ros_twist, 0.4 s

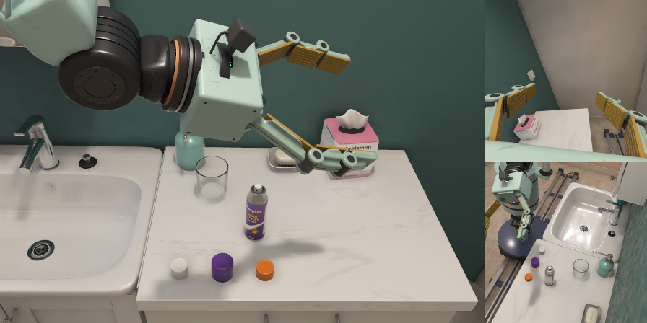R 769 355 440, 93 20 -31, 8 -93 -36, 153. Camera 596 -148 765, 3 76 -64, 100 -2 3

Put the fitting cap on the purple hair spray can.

twist: {linear: {x: -0.066, y: -0.018, z: -0.206}, angular: {x: -0.36, y: 0.44, z: -0.03}}
gripper: {position: 0.084}
